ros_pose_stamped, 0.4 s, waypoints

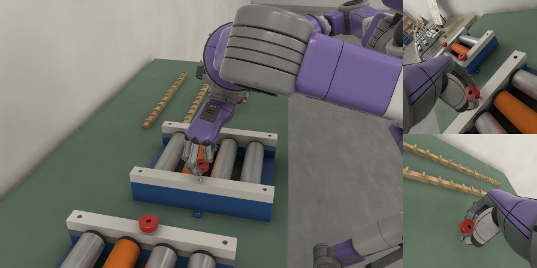R 448 -403 850, 0 0 -100, 86 -52 0, 27, tips 15 25 124, 24 67 125, 6 67 125, -10 41 57. L 476 108 923, 0 0 -100, -35 -94 0, 27, tips 15 -26 124, 24 -67 125, 6 -68 125, -10 -44 56. Base. Camera 357 684 1345, 17 -84 -51, -98 -21 1
right_pose: {position: {x: 0.4482, y: -0.4033, z: 0.8504}, orientation: {x: -0.871, y: -0.491, z: 0.000, w: 0.000}}
right_gripper: {position: 0.0271}
right_thumb: {thumb_x: 0.0153, thumb_y: 0.0249, thumb_z: 0.1240}
right_index: {index_x: 0.0242, index_y: 0.0665, index_z: 0.1251}
right_middle: {middle_x: 0.0062, middle_y: 0.0675, middle_z: 0.1247}
right_ring: {ring_x: -0.0098, ring_y: 0.0411, ring_z: 0.0573}
left_pose: {position: {x: 0.4759, y: 0.1079, z: 0.9233}, orientation: {x: 0.984, y: -0.178, z: -0.001, w: 0.000}}
left_gripper: {position: 0.0267}
left_thumb: {thumb_x: 0.0151, thumb_y: -0.0258, thumb_z: 0.1245}
left_index: {index_x: 0.0238, index_y: -0.0669, index_z: 0.1251}
left_middle: {middle_x: 0.0065, middle_y: -0.0681, middle_z: 0.1247}
left_ring: {ring_x: -0.0100, ring_y: -0.0435, ring_z: 0.0558}
base: {forward: 0.0000, left: 0.0000, turn_left: 0.000}

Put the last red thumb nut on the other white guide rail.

right_pose: {position: {x: 0.4570, y: -0.2992, z: 0.8904}, orientation: {x: -0.739, y: -0.674, z: 0.003, w: 0.002}}
right_gripper: {position: 0.0121}
right_thumb: {thumb_x: 0.0163, thumb_y: 0.0369, thumb_z: 0.1210}
right_index: {index_x: 0.0230, index_y: 0.0604, index_z: 0.1232}
right_middle: {middle_x: 0.0062, middle_y: 0.0615, middle_z: 0.1228}
right_ring: {ring_x: -0.0098, ring_y: 0.0435, ring_z: 0.0556}
left_pose: {position: {x: 0.4759, y: 0.1081, z: 0.9231}, orientation: {x: 0.984, y: -0.178, z: -0.001, w: 0.002}}
left_gripper: {position: 0.0125}
left_thumb: {thumb_x: 0.0178, thumb_y: -0.0389, thumb_z: 0.1214}
left_index: {index_x: 0.0219, index_y: -0.0571, index_z: 0.1228}
left_middle: {middle_x: 0.0065, middle_y: -0.0644, middle_z: 0.1235}
left_ring: {ring_x: -0.0100, ring_y: -0.0436, ring_z: 0.0558}
base: {forward: 0.0000, left: -0.0001, turn_left: 0.000}
